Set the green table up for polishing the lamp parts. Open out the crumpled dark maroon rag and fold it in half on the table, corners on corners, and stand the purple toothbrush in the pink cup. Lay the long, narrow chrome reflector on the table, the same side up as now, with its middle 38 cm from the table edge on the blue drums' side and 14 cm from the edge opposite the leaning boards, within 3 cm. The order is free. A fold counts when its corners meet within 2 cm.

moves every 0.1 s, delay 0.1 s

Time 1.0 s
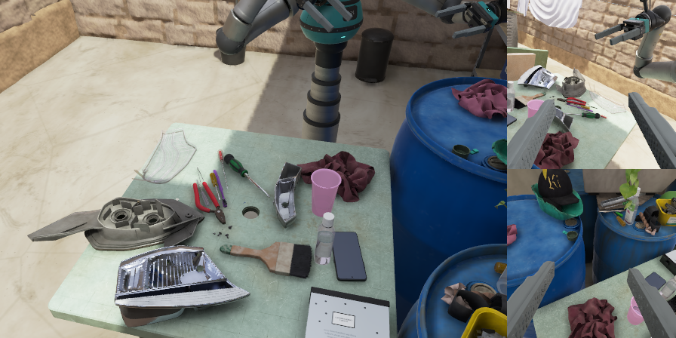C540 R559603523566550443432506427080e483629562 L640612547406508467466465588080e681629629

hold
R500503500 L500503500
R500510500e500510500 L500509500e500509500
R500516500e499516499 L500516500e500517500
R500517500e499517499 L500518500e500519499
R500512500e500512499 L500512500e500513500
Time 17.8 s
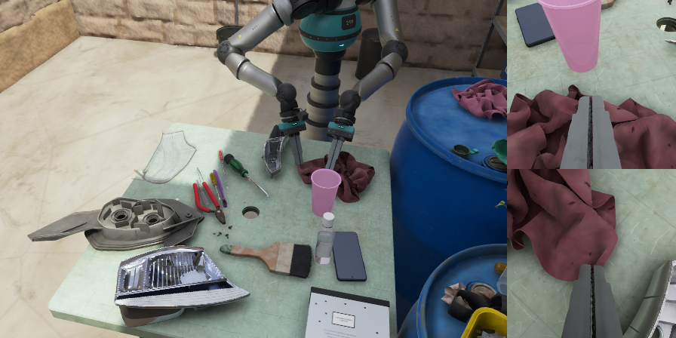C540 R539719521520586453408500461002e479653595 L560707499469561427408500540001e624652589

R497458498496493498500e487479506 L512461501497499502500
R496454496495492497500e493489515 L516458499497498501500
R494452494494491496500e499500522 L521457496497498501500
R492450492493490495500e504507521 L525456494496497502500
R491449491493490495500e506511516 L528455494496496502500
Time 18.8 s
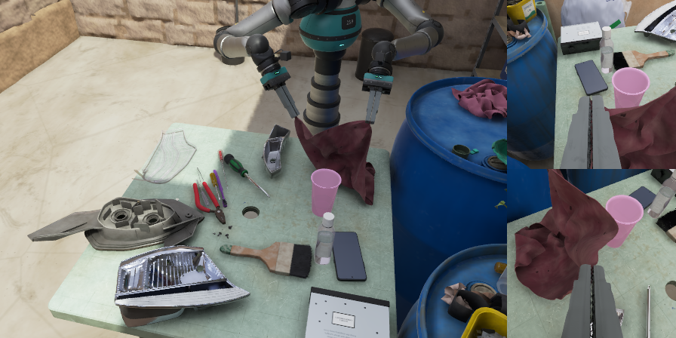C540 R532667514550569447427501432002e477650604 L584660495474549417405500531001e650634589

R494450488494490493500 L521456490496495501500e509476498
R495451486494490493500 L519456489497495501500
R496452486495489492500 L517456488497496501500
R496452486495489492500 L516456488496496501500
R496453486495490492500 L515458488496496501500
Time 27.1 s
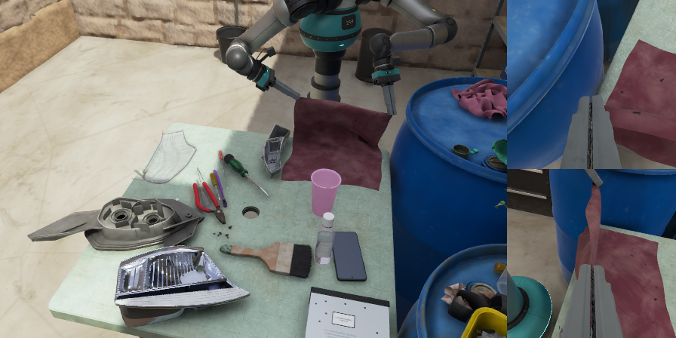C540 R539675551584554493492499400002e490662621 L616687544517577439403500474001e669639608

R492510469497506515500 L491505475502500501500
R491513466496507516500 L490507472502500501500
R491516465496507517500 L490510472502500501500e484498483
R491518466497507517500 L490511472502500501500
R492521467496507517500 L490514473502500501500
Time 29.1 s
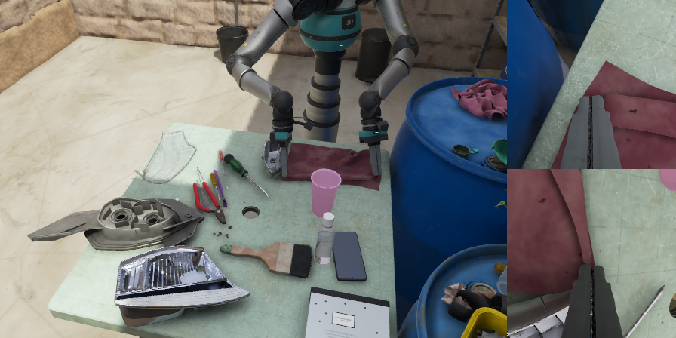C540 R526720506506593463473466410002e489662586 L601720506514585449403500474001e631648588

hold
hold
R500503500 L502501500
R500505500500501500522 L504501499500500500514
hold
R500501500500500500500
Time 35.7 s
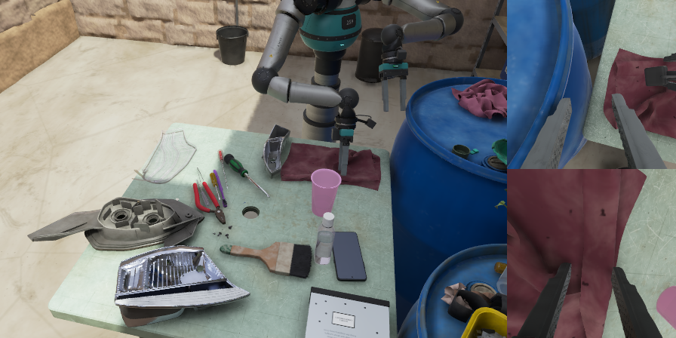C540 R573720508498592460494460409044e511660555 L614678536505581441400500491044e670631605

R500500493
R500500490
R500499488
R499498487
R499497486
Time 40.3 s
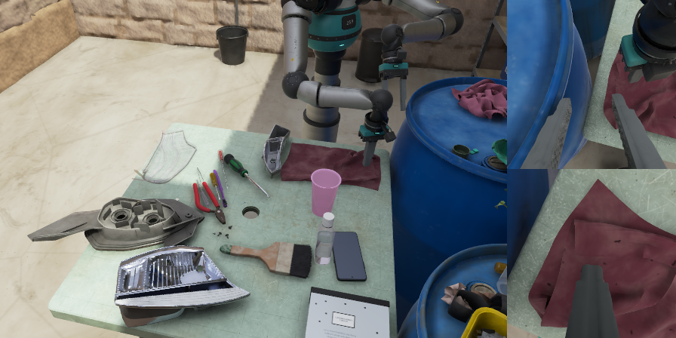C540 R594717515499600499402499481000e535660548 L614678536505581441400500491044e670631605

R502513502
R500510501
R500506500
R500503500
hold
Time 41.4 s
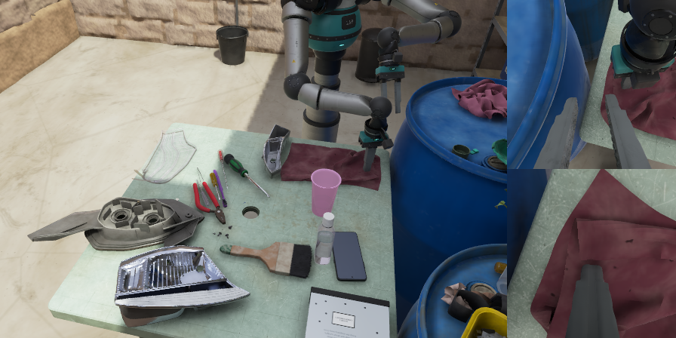C540 R596723516500600500401500485000e536662549 L612681536506580440400500491025e668633604

L475530498496499500490
L475531498496499499500
L477531497496499499500e478520493
L482530495497499500500e482506489
L487529492497499500495e484489481
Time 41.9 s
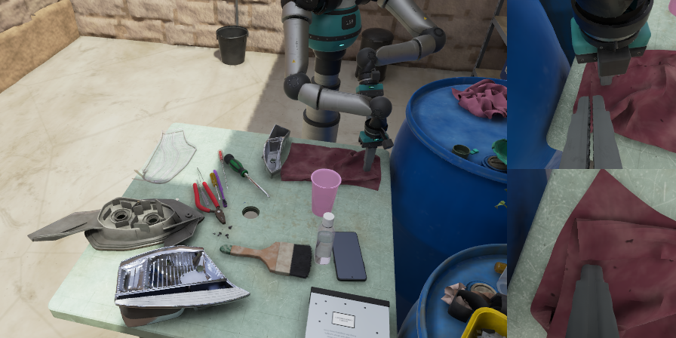C540 R595723516500600500401500485000e536662549 L599697535507575434401500489003e657646600

L494528488e485481478
L499528486499500500500e485483481
L502527486499500500500e485488485
L502525488499500500500e484491487
L501520490e486494490
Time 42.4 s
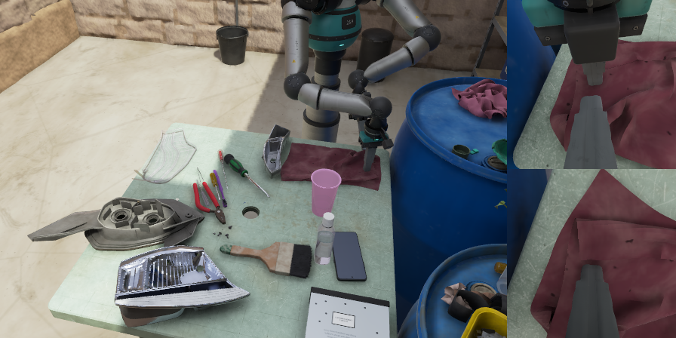C540 R595723516500600500401500485000e536662549 L595713529508572432401500488000e647639590

L501516493e488497493
L501512496e491498495
L501509497e494499497
L500506499e495500498
L500504500e497500499
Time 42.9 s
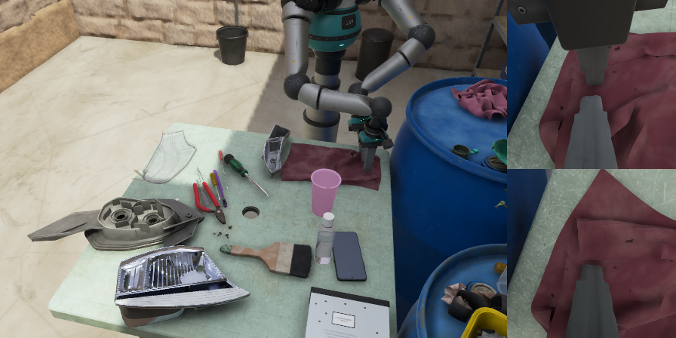C540 R595723516500600500401500485000e536662549 L596721525508572431401500488000e641637586

Le500500500
L500502500500500500500
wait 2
R500502500
R500501500 L499503500
R500501499
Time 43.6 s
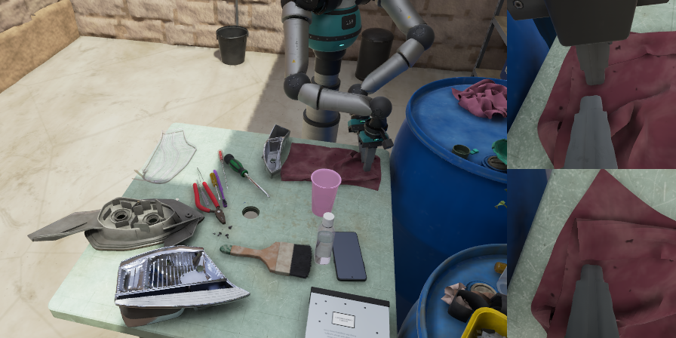C540 R596723516500600500401500485000e536662549 L596722525509572431401500488000e641637586

R500501496 L500503501
R500501492
R499501488
R499501485
R499501484
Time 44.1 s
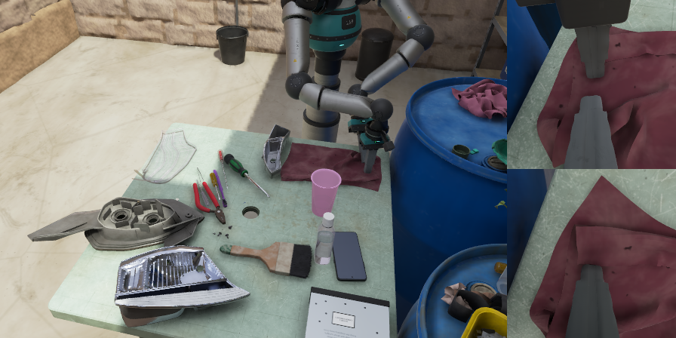C540 R596723513500600500401500485000e538661548 L596722525509571430401500488000e641638586

R499501485
R499501486
R499501489
R499501492
hold
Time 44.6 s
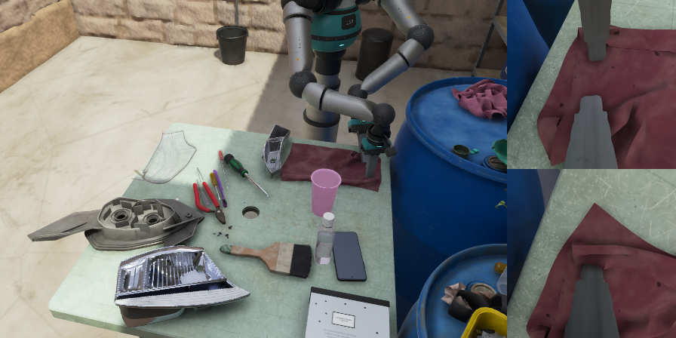C540 R595723507500600501401500485000e541659546 L596722525509571430401500488000e641638586

R500501497
hold
hold
R500501496
R499501494
R499501491
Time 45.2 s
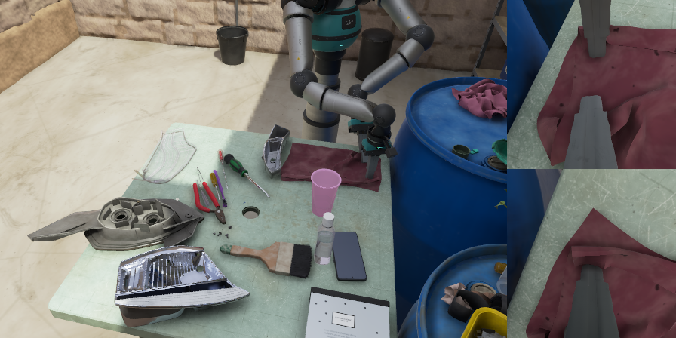C540 R595723506500600500401500485000e541659546 L596722525509571430401500488000e641638586

R498501488
R498501486
R498501485
R499501485
R499500485499500499500
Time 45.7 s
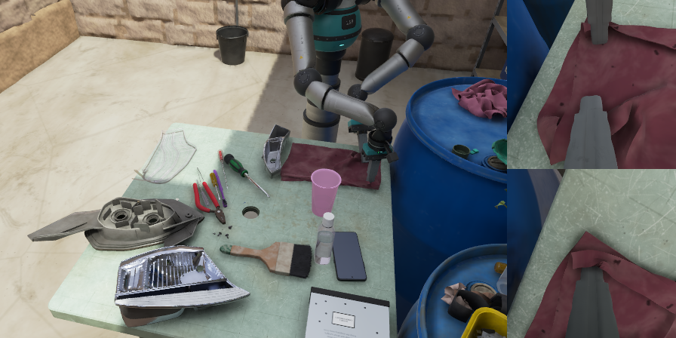C540 R595723500500600501401500485000e544656544 L596722525509571430401500488000e641638586

R499500485498500499500
R499500485496500500500
R499499486494500500500
R499498486494500499500
R499497489495500499500
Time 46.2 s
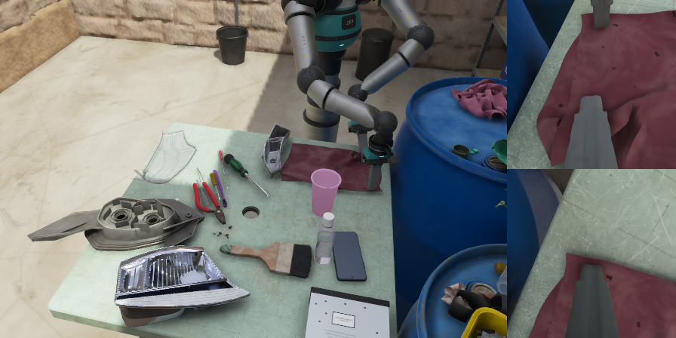C540 R594722492501600494401500485000e546654543 L596722525508571430401500488000e641638586

R500497493496500499500
hold
hold
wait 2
R500497500 L500501501
R500492500500500500510 L500497501501500500514
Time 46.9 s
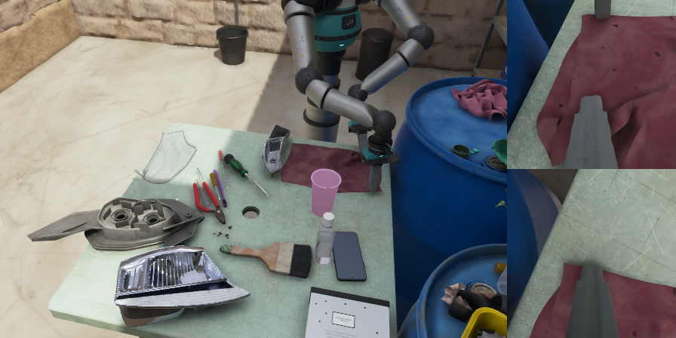C540 R594722489502599490401500485000e545654542 L596722525509571430401500488000e641638586

R498485500500500500507 L500490502e502490497
R495479502499500500510 L501483503501500500530
R487475506498499500500 L503478505
R478475511497499499507 L506475507502501501531
R468476515495498499500e454504508 L508473510
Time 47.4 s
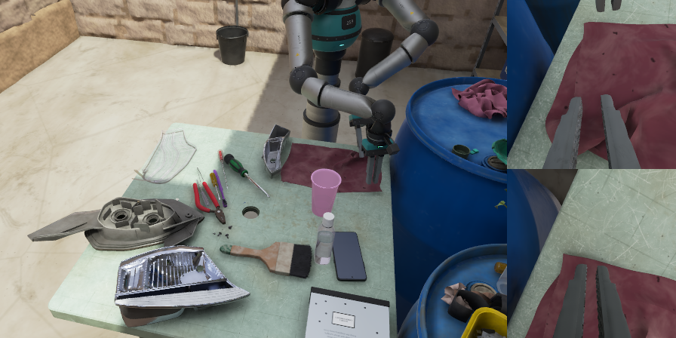C540 R591713491502599488401500484010e538653542 L597715526508572432401500488024e643632585

R462479518494498499504 L509472512502501500530e516473502
R458481518494498499500 L510472513503501500500
R456483517494498499504 L510472513503501500528
R454486515495498499500 L510472513503501500500
R452489514496499499505 L509473513503501500500e514473507
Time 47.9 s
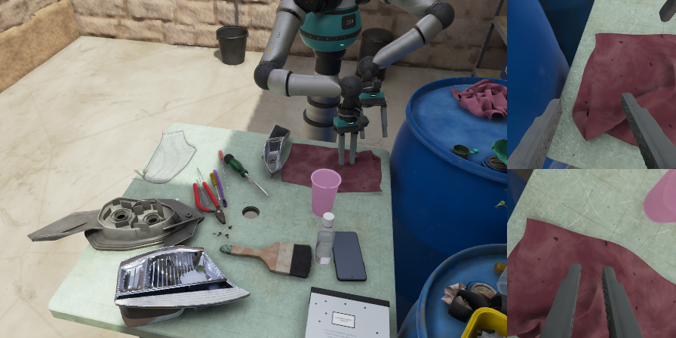C540 R570701500505597476402500481023e509651548 L602700533506576435400500490069e653618587

R450493512496499499500 L508476511503500500500e511475507
R450495510496499499504 L508479510502500501500e510479508
R457495508497499499500 L505486507e507486506
R465496507 L503493503501500500500e503493503
R467498507499499500504e496419498 L502496501
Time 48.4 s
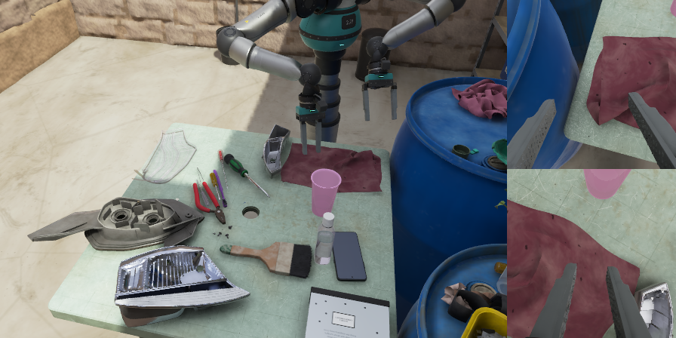C540 R544697506507595468402501479032e482625558 L606688539505578438400500491079e659606591

R460496508498499500500e504419503
R451494508497499499500e508430510
R448496508497499499500e506449515
R448497508497499499500e502467517 L500499500
R449501507497500499500e497481517
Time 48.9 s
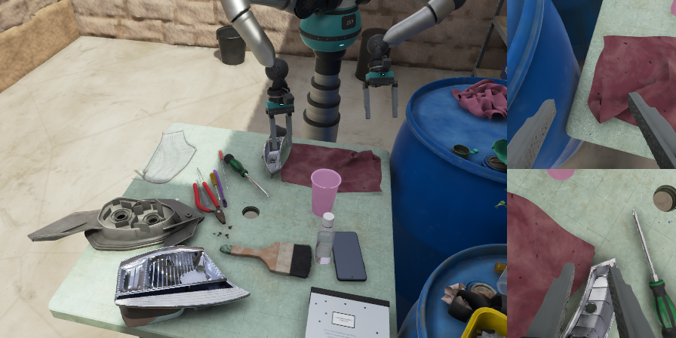C540 R520695510509593464403500477036e483587561 L607687539505579438400500491079e660605592

R450504505498500500500
R451507504498499500500
R452508503
R452509503498500500500
R452509503498500500500
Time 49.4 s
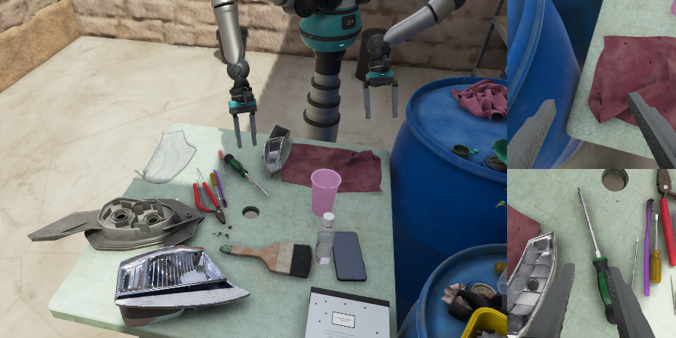C540 R493697513510591460403500476036e481582568 L607686539505579438400500491079e660605592

R457508503
R462507502499500500500
R473505501
R483503501499500500500
hold
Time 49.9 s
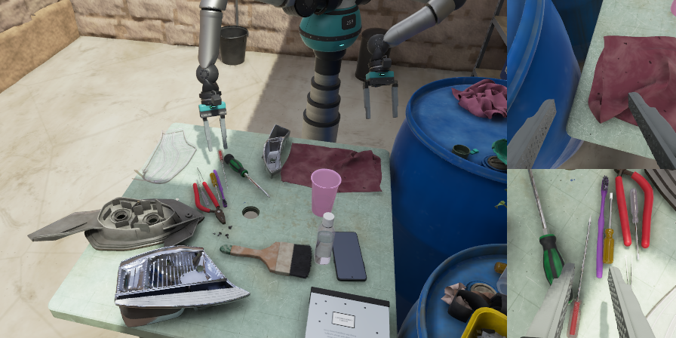C540 R471701515511590458403500476036e478587569 L607686539505579438400500491079e660605592

R498500500
hold
hold
R500504499500500500493
R500510498500500500486
R499518496e495518498
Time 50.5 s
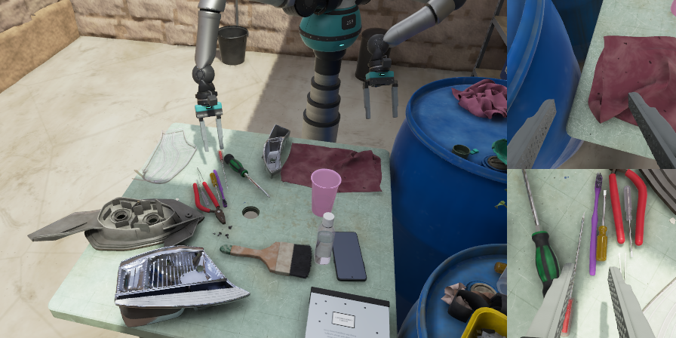C540 R469702515511590458403500476036e478588569 L607686539505579438400500491079e660605592

R498525495e494525497
R498529496
R498529496
R499525496
R500521498
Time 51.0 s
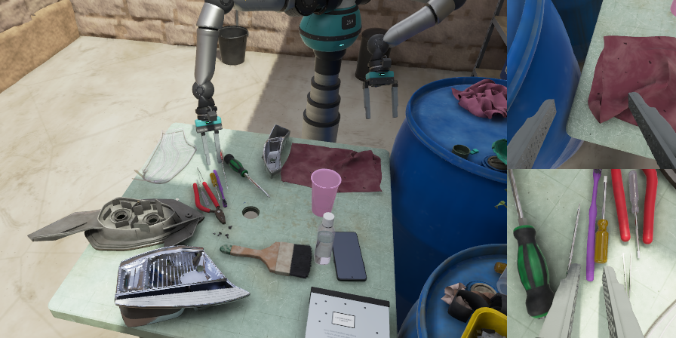C540 R468715513511590458403501476022e476601566 L607686539505579438400500491079e660605592

R500517499
R500513500
R499509500
R500507500
R500507500501500500478
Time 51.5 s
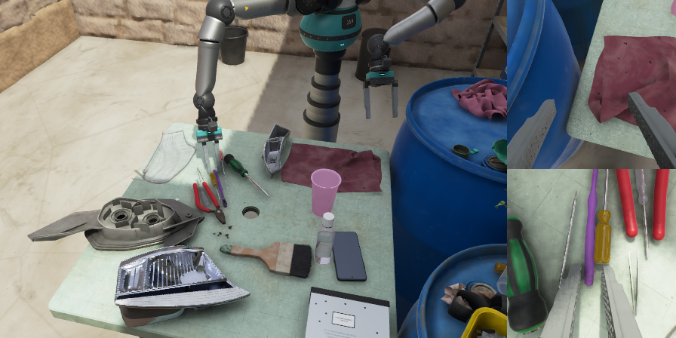C540 R468723512511590457403500475022e476609565 L607686539505578438400500491079e660605592

hold
R500506500
hold
hold
hold
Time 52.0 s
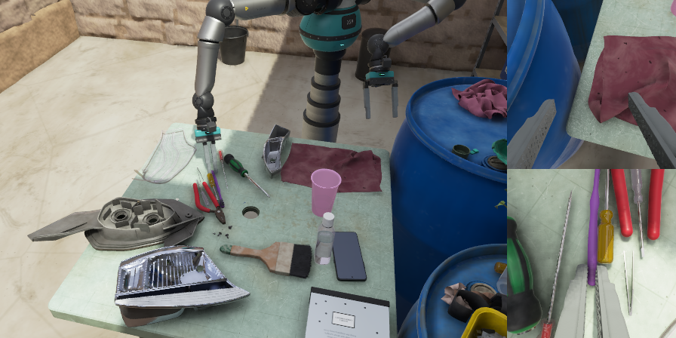C540 R467723512510590457403499476008e476609565 L607686539505579438400500491079e660605592

hold
hold
R505506502
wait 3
R504502502
R504498501
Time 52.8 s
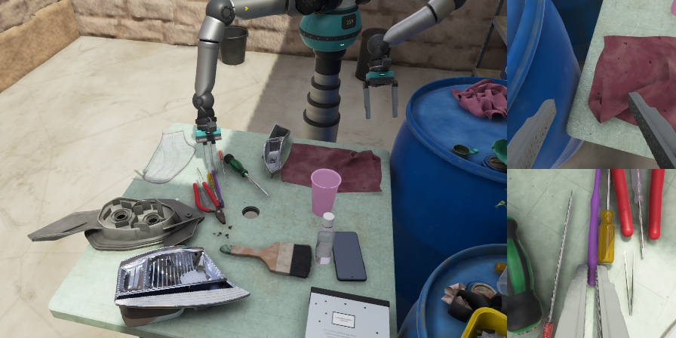C540 R467723512510590457403499476008e476609565 L607686539505579438400500491079e660605592

R503489500
R501478500500499501500 L500500500
R502472500499496503500
R503470498499493505500
R504470497499490508500
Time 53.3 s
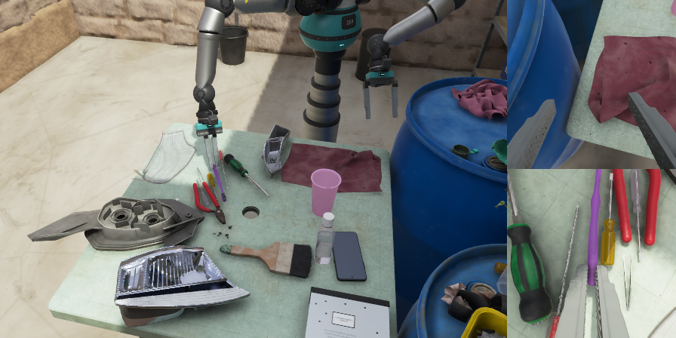C540 R468716512510590458403499474008e476601566 L607686539505579438400500491079e660605592

R506469496499487511500
R507469495499486512500
R507469495499486512500
R508470495499485512500
R508470495499485512500
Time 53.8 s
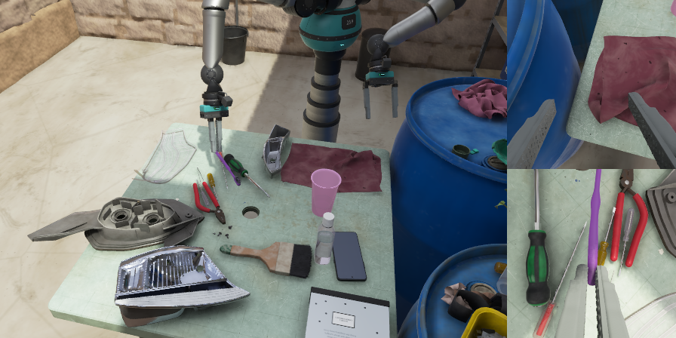C540 R471698510501590457415479452008e480584568 L607687539505579438400500491079e660605592

R509471494499485512500
R511473492499485512500
R513476491499485512500
R515478490499486512500e514483500
R516478489499486512500e514485501
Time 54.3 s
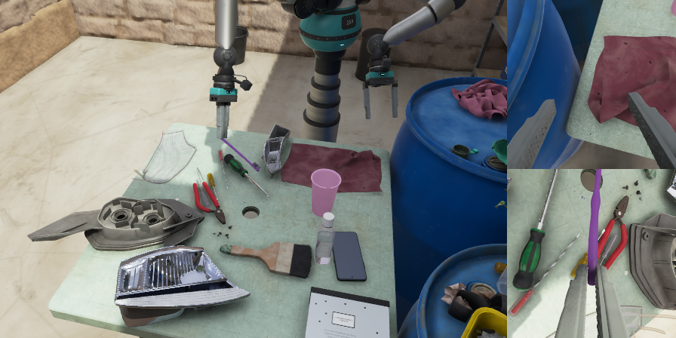C540 R477682506493589455439460431008e489571567 L607687539505579438400500491079e660605592

R516479490499485512500e515485500
R516479489498484512500e515485500
R516478488498485512500e513486501
R516478489499485512500e512488502
R517479489499485512500e511490503
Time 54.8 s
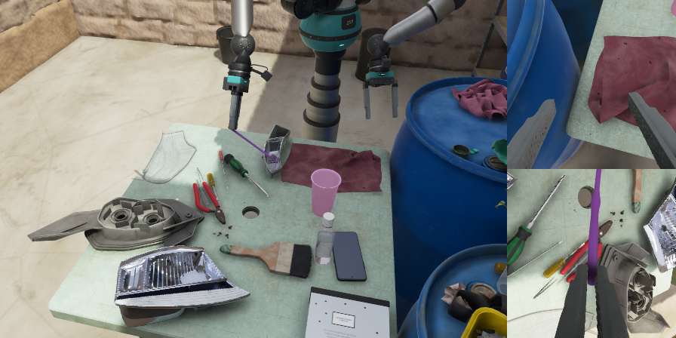C540 R486670499485585449471447420008e497562567 L607686539505579438400500491079e660605592

R519481487499485512500e509493502
R520483486498486512500e506495501
R522485485498486512500e504498499
R524487485499485512500e502500498
R524488485499485512500e500502496
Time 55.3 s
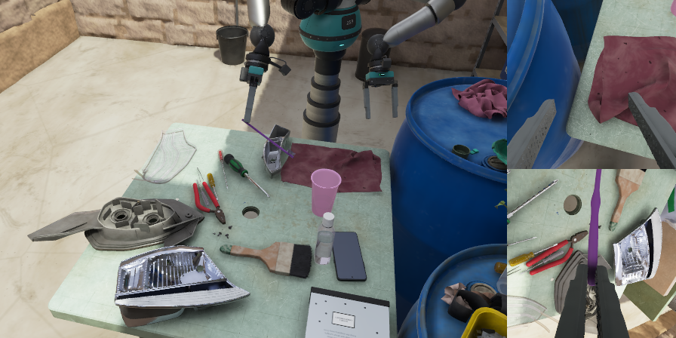C540 R497659492480580443507443418008e502558568 L607687539505579438400500491079e660605592

R524488484498485512500e499504496
R524487484498485512500e498505495
R524487484499485512500e498506494
R525487483499485512500e497507493
R525488484498485512500e497508492
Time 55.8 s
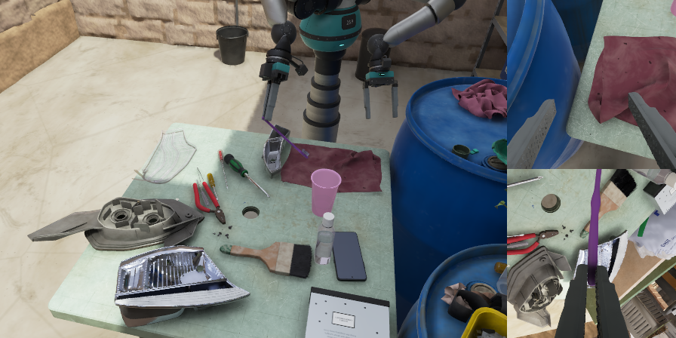C540 R510652483479574436543448426008e502560565 L607686539505579438400500491079e660605592

R525488484498485512500e497509491
R525489484499485512500e497511490
R525492484499485512500e498513488
R525496485498485512500e500514486
R525498484498485512500e508509485
